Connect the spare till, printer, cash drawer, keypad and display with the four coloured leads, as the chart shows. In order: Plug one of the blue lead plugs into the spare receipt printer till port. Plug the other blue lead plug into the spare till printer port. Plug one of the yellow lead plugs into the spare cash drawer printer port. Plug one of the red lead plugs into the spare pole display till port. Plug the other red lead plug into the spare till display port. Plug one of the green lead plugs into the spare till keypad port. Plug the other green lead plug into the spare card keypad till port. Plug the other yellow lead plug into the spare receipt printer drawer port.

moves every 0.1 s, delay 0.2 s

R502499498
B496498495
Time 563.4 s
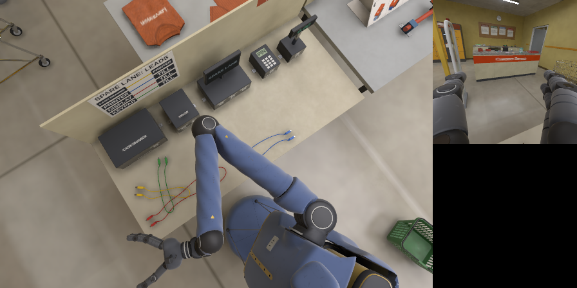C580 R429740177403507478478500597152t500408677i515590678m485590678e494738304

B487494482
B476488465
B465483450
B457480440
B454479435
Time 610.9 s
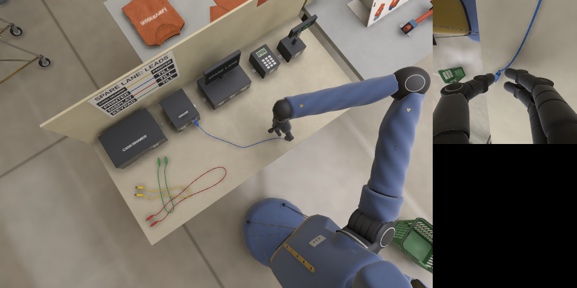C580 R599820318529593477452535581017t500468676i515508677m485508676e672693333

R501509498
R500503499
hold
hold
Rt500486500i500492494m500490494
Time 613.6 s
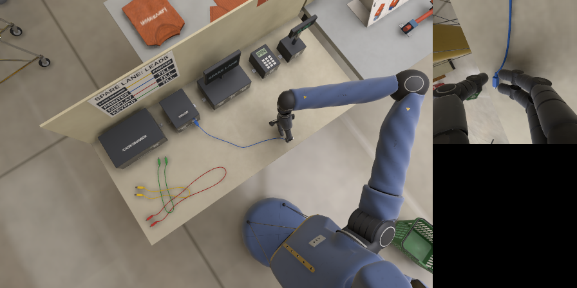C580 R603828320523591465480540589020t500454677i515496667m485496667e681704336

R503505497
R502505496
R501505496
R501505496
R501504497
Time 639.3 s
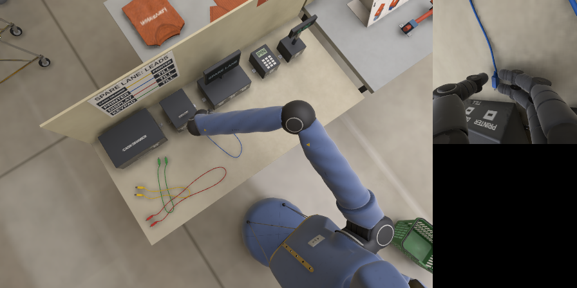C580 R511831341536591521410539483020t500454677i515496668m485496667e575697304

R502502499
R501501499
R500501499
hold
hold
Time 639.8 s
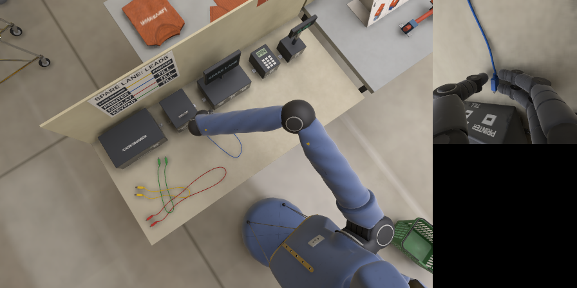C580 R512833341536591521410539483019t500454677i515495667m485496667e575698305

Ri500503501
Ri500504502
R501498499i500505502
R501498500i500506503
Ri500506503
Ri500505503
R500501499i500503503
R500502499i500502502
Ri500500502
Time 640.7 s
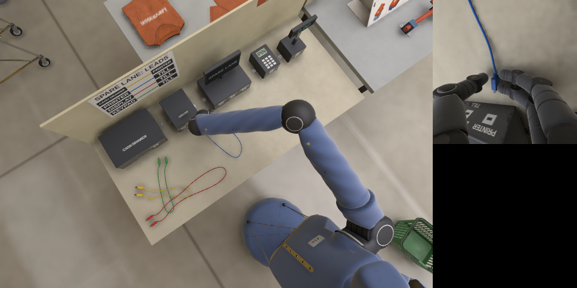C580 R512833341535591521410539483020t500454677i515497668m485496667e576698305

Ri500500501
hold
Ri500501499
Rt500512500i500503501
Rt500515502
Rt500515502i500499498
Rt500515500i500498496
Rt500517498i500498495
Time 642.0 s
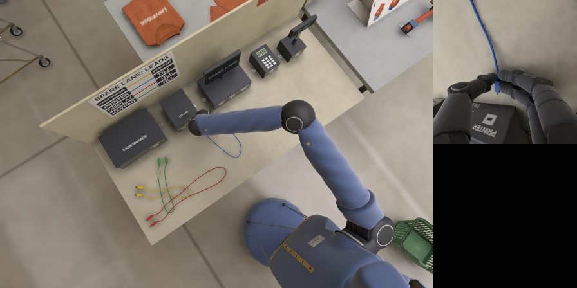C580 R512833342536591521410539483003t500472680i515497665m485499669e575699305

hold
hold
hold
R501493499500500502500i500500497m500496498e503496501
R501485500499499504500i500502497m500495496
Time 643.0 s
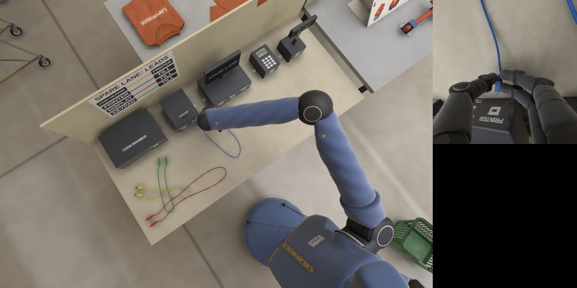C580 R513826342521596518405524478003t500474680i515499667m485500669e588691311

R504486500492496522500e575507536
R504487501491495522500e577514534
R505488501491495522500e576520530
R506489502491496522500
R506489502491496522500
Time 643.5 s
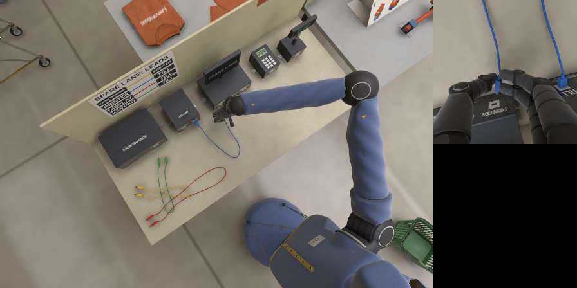C580 R514820342482598505406484470003t500474680i515499667m485500668e625688327

R507491503491495522500
R508492504491495523500
R510494505489495524500e569547513
R512495507488494526500e567552509
R513498508488494527500e560558506
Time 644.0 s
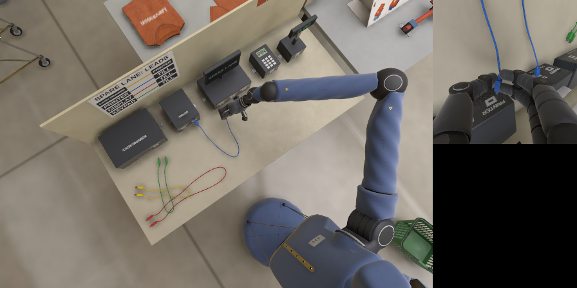C580 R516815344445583488423445469003t500473680i515499667m485500668e663704338

R513502510488495526500e547560504
R511506511488495525500e535556502
R507510510489495523500e519553502
R503512508491496520500e508547502
R501511506493497515500
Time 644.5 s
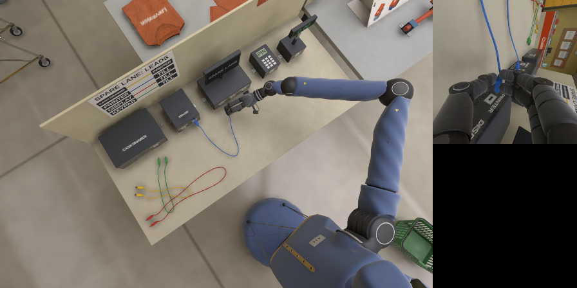C580 R522815349418547467458412478003t500473680i515499667m485500668e690730340

R500510503495498510500
R499507502497499506500
R499504501
hold
R500500499
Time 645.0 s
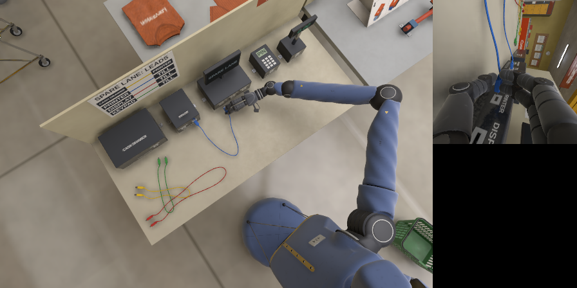C580 R522820352412527460477404485003t500473680i515499667m485500668e692746341

hold
hold
hold
R499499499501500500500
R498500501502499501500
R498500502503498501500
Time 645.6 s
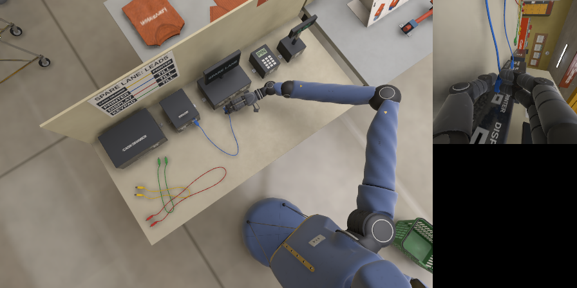C580 R521820352412526460478404485003t500473680i515499667m485500668e691747341

R498500502503498501500
R498499503502498501500
R498500502502498501500
R498499501503498501500
R498498502503499500500
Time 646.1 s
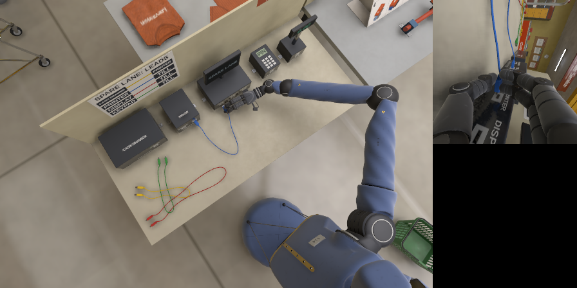C580 R520821354413527458480404481003t500473680i515499667m485500668e689747342

R498498502502499500500
R498498502
R498498502
R498498501
R498499501
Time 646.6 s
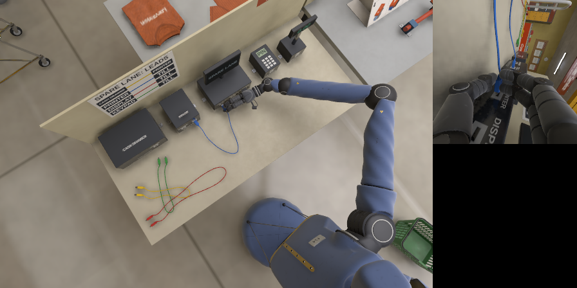C580 R519821356414527457481405477003t500473680i515499667m485500668e687747342

R498499501
R498499501
R499499501
hold
hold
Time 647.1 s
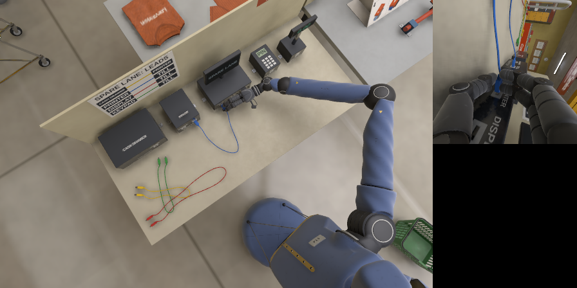C580 R519821356414527457481405477003t500473680i515499667m485500668e685747342

hold
R499499501
R498498502
R497498504499500499500
R496498505
R496498505499501499500
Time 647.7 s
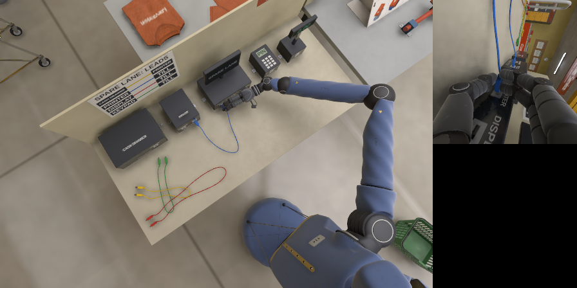C580 R518821357414527457481404477003t500473680i515499667m485500668e685747342

R497499504m500495499
R497498505m500492498
R496498506500500500500m500489497
R495498505i500494498
R496498504m500487494
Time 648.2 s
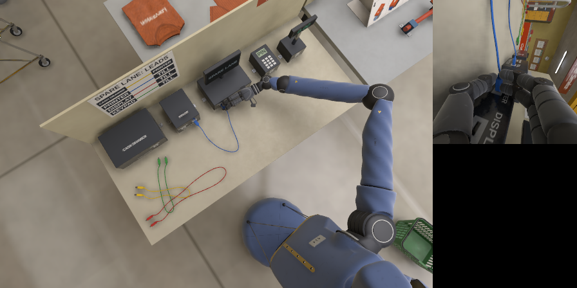C580 R518821359414528456479404480003t500473680i515499667m485500669e683748343

R496498505500501500500i500493497m500486492
R495499506
R500499499501500500500
hold
Rm500494496
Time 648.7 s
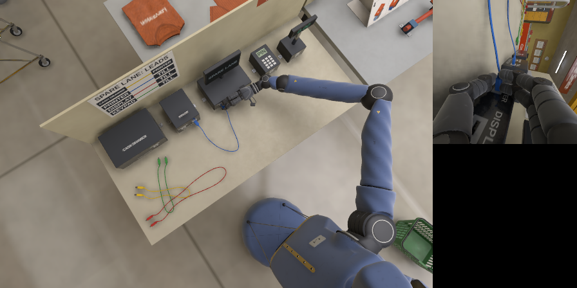C580 R517821359415528456479404481003t500473680i515498667m485500670e683748343

Ri500491495m500492494
Ri500488493
Ri500486490
Ri500485490
R500498499i500485489m500492495
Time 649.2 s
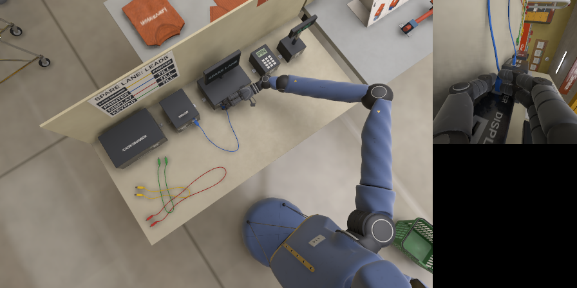C580 R517821358415528456479404480003t500473680i515497667m485500669e683748343

R501498498
hold
hold
Rt500488499i500508506m500507505
Rt500487498i500511507m500509506
R500498499t500488497i500514507m500511506
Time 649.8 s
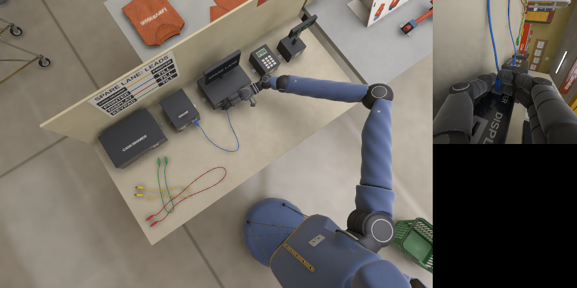C580 R517821358415528456479404480003t500473680i515496666m485500668e684748343

Rt500486498i500508506m500506504
Rt500483499i500502503m500500501
Rt500482500i500498501m500497499
Rt500486502m500496498
Rt500494503
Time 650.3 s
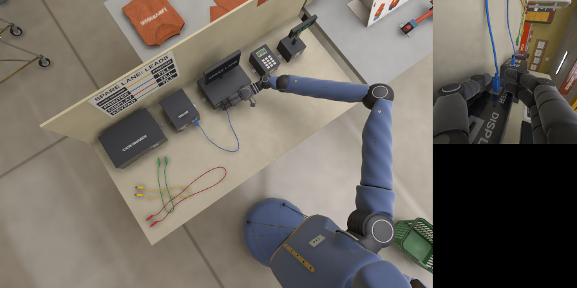C580 R517820358415529456479405479028t500459678i515509675m485510675e683747343

hold
Rt500497501
Rt500495501
Rt500494501
R500501498500500501500t500493501
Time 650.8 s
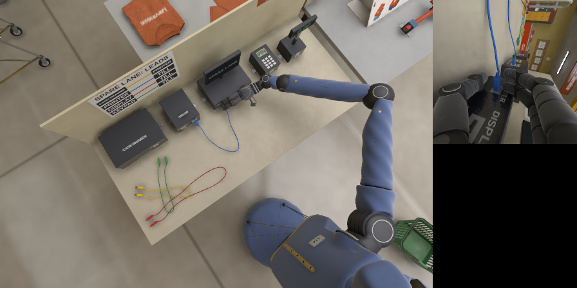C580 R518820358415529457478405479032t500452681i515507675m485506673e684746343

R501501498502500496500
R502500498506500491500t500492501
R503498499511500485500e493471500
R505497500514500480500t500491501e491466499
R506494499515500478500e484462498
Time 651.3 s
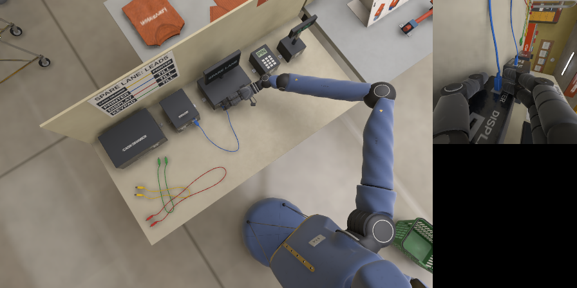C580 R518821358417536458472407475030t500453682i515507675m485506673e683742343

R506490498514500478500t500492501e478457497
R507480496510500485500e487462496
R508470491506500492500
R509466479504500495500m500500501
R504467466504500496500
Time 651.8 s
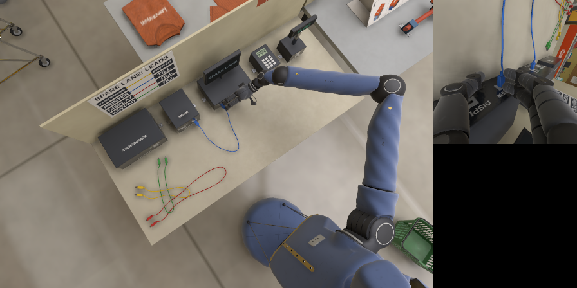C580 R521817359434569470445428457039t500445684i515506675m485506673e678723341

R495481451505500495500m500500501
R488495440506501495500m500500501e486484498
R485503436507501495500e479484499
R486504435507501494500e473484499
R487504436507500494500e465483498
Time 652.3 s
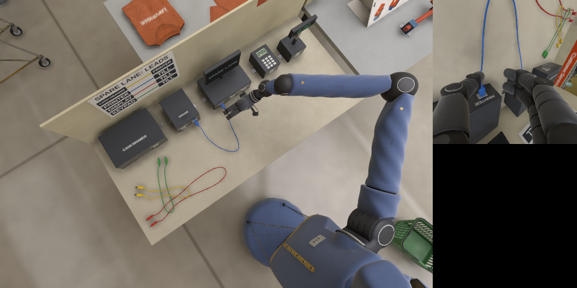C580 R521806339439576478439437452040t500444684i515506675m485506674e679712339

R486504436507500494500e459480496
R486504436507501494500e452479494
R485504436507501494500e447478491
R485504436507501495500e442477487
R486505436507500495500e438478483
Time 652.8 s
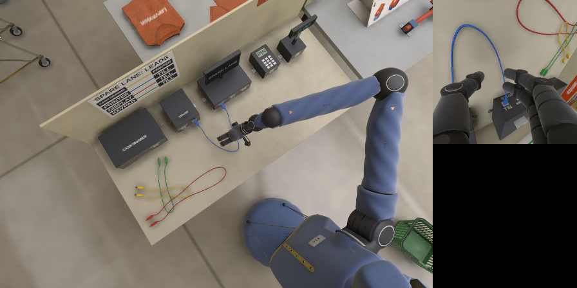C580 R514809305448585489432451446040t500444684i515506675m485506675e659701337

R487505436506500495500e434479479
R487506438505501495500e434482476
R488511444505501496500e438489476
R490516453504500497500e445497478
R493517471e465504488
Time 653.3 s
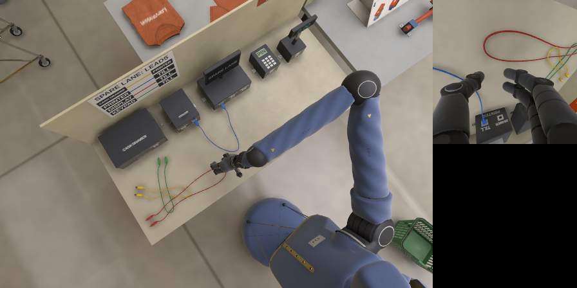C580 R505813271456590500427464442040t500444684i515506675m485506675e624688326

R497516488
R500510497500500500500
hold
hold
hold
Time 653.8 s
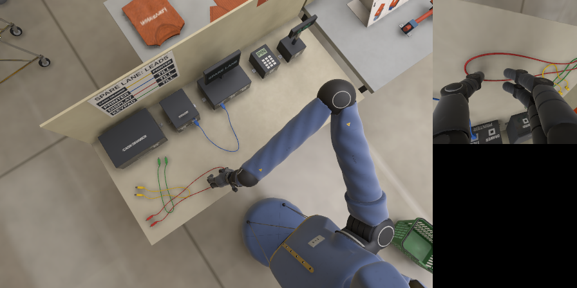C580 R502821258459591504426469441039t500444684i515506675m485506675e606689320

R500501498
R500504499
R501504500
R502503500
R505501501
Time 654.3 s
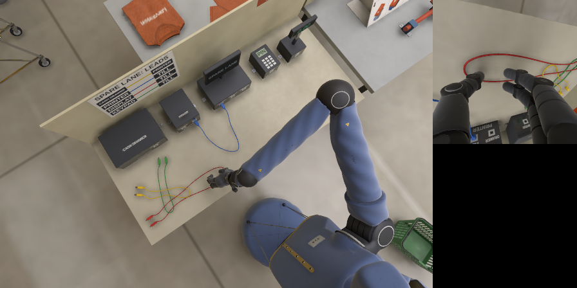C580 R502822258458591504426469441039t500444684i515506675m485506675e605690320

R508500503
R514500507
R520500510e522501510
R528499513e530500512
R535498514e538502515
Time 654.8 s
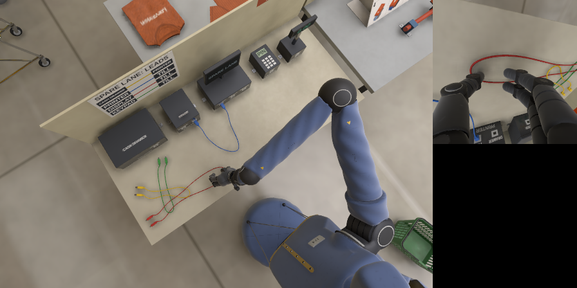C580 R506824260458591504426469441039t500444684i515506675m485506675e609691322

R542498515e546504517
R546499516e551505517
R547499520e557508516
R545499523e561510515
R544499526e565512513
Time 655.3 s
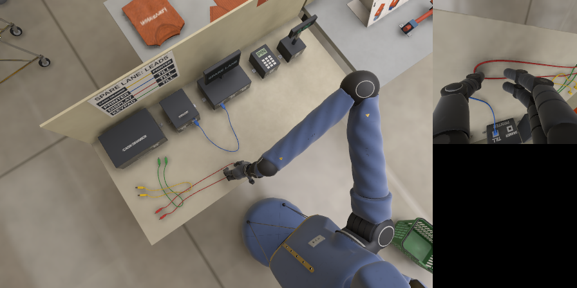C580 R526823268458591504426468441039t500444684i515506675m485506675e631691330

R543498528e568514510
R543499528e570517507
R543499528e572518503
R543499528e573520499
R542499528e572522495
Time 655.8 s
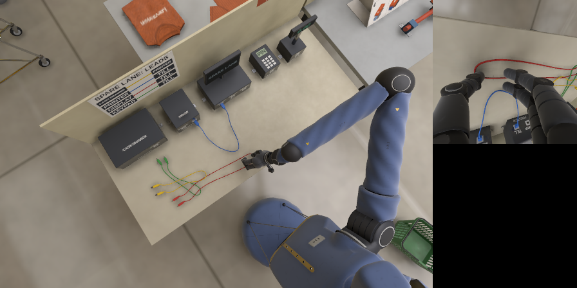C580 R551823283458591504426468441039t500444684i515506675m485506675e667698335

R541499528e571525492
R540499526e568530489
R536499524t500499500e562537488
R531499520e554543489
R524499516e542538490
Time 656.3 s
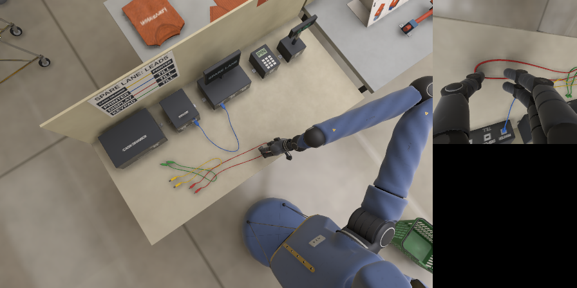C580 R574823299458591503426468441039t500445684i515506675m485506675e706710332

R517499511e529529492
R509499506e516516495
Re506507498
hold
hold
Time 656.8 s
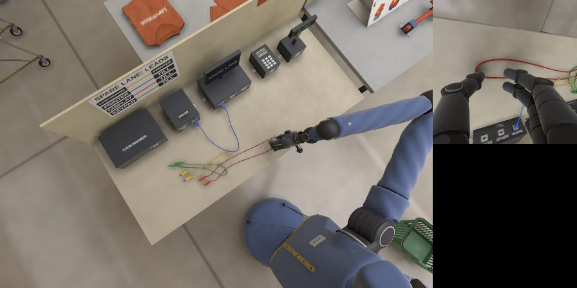C580 R586823307458591503426468440039t500445684i515506675m485506675e725727327

R501487497
R500475495
R490471490501497498500
R478474485502493497500
R466484482503491495500e450465515
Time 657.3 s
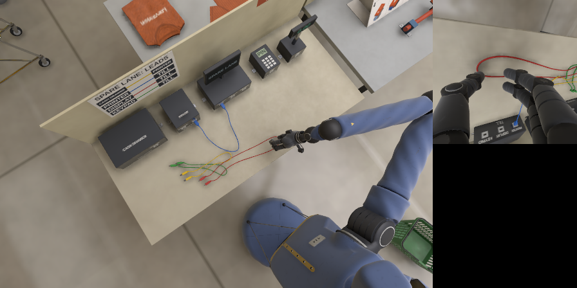C580 R586818306458591504426469441039t500444684i515506675m485506675e726726326

R461495480503489495500e439466515
R459499479503488494500e435476515
R460500478504487494500e434494516
R459501478505485494500e431497513
R458501478505484494500
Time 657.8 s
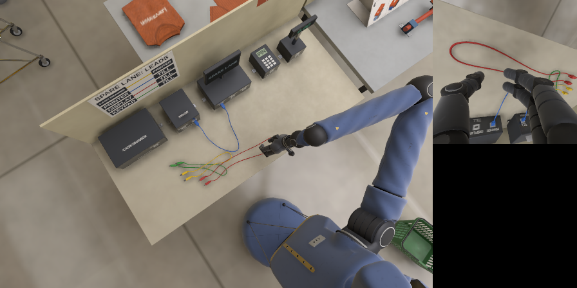C580 R569812297466594502435478427040t500444684i515506675m485506675e696708334

R457501478506483495500
R457501477507483495500e429483495
R457501477508482495500e429482490
R456500477509481495500e429483486
R455501477510480496500e430486482
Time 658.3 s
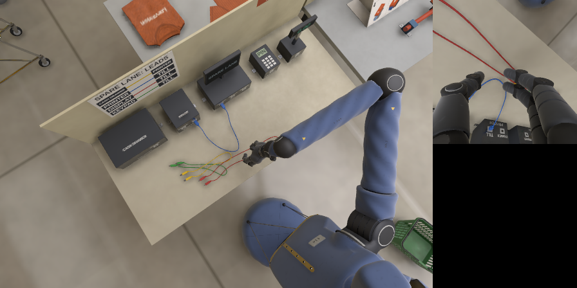C580 R546814286476597503458492409040t500444684i515506675m485506675e655701337

R453501475511479496500e429487477
R451502474511478497500e431489473
R448502472512478499500e433490469
R447502471512478500500e436492466
R447502471512478500500e441495465
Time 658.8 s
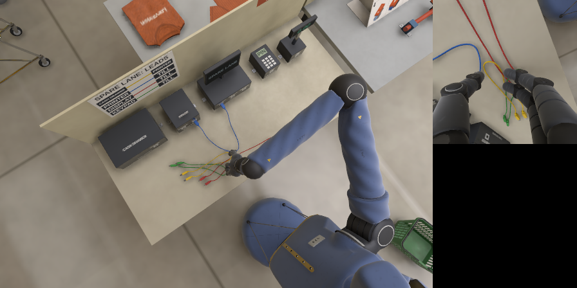C580 R520815274482598513496512401040t500444684i515506675m485506675e615692325

R447502472511480502500e447498466
R447504473510482503500e453502468
R452508475508484503500e459507471
R460514479507487503500
R472517485505491503500e475519489
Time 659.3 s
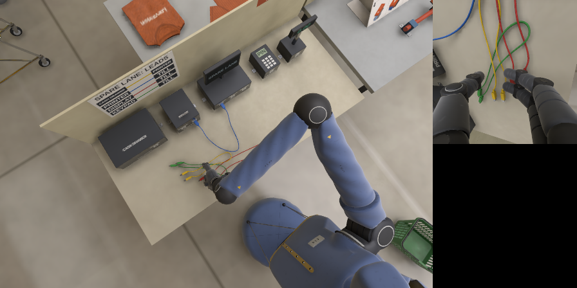C580 R491817260475594524534532411040t500444684i515506675m485506675e582689305

R486518492502495502500e486525502
R496514498501498502500e495520507
hold
R501501499i500502502
Ri500506504
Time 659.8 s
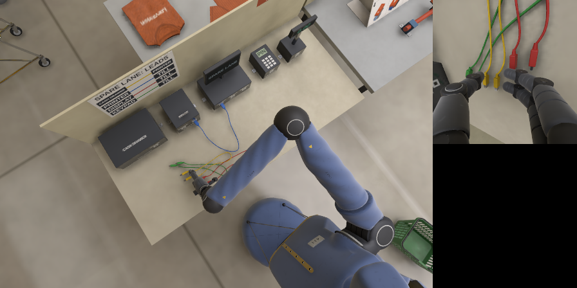C580 R478826254469591527546539420038t500444684i515504674m485506675e570697299

hold
Rt500500497i500494495m500492494
Rt500501497i500493494
Rt500504497m500492494
Rt500509498m500496497
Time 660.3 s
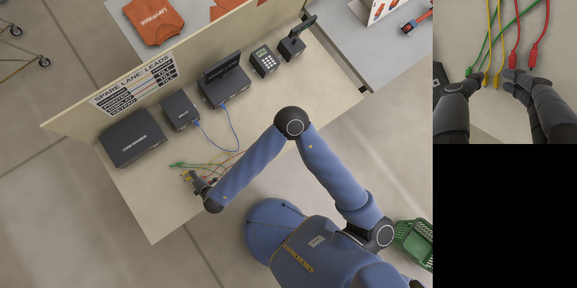C580 R478826253469591527546540420037t500444683i515503673m485505674e569697299

Rt500510497
Rt500510497m500499499
Rt500508497m500499499
hold
Rt500502499
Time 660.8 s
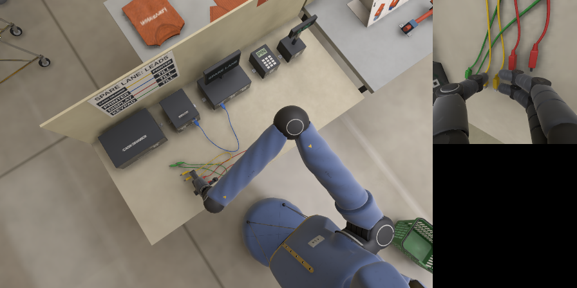C580 R478826254468591527545540420019t500456679i515497668m485497668e570698300

hold
hold
R484502498494503493500
R472506497489506488500
R478507498486504488500
R492504500486500491500
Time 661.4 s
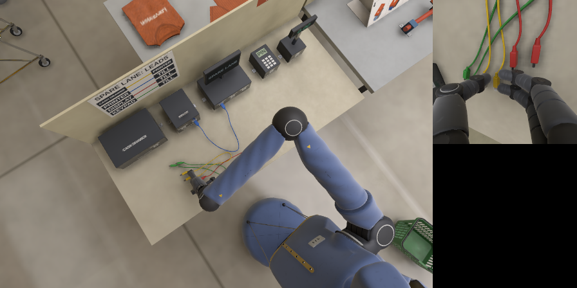C580 R474827253475594523545532417014t500460677i515497668m485496667e568699299

R500499501486499492500
R502497499486498492500
R502497496486498492500
R502496494486499493500
R503496492490499495500e502509505
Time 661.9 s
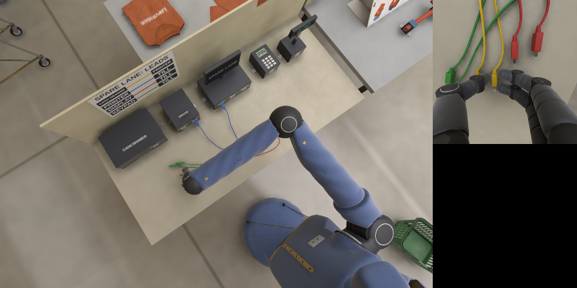C580 R471829253493600497548501412014t500460677i515497668m485496667e568708303

R505498492494499497500e500503501
R505498491e499503500
R505499491
R505499491
R504498491
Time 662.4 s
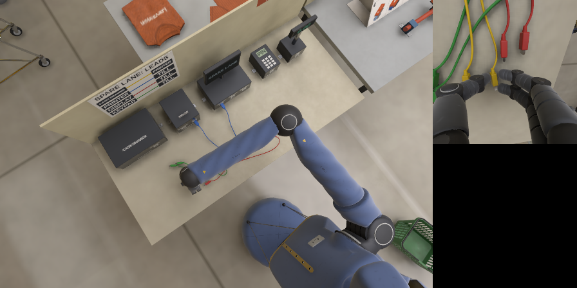C580 R473828248499599484549486414014t500460677i515497668m485496667e570712306

R502495494502501501500
R500491498505501502500
R500488502506500503500
R500488504506500504500
R499491510508501506500
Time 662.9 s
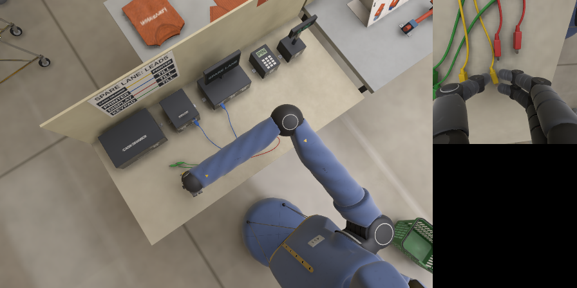C580 R474825246497599488548491413014t500460677i515497668m485496667e570710305

R499495514511501507500
R498500517514500510500
R498503519517500512500
R499505517516501511500e498489493
R500506513514501509500
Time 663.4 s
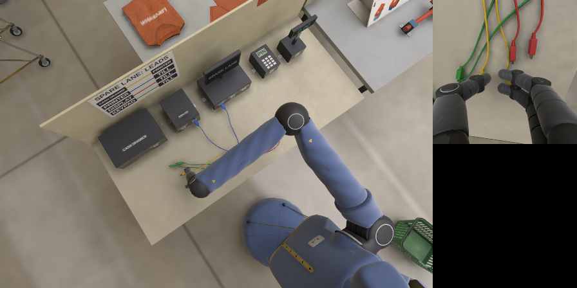C580 R473823254483598508547515413014t500460677i515497668m485496667e572703305

R500505508511501507500
R500504504508500505500
R500502500504500503500
R500500499
hold
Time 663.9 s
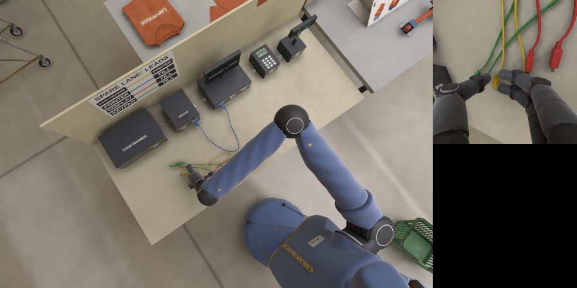C580 R473826261470592527543538418014t500460677i515497668m485496667e570699301

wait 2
R499499498
R497500498
R495501498
R495502498
R495502498
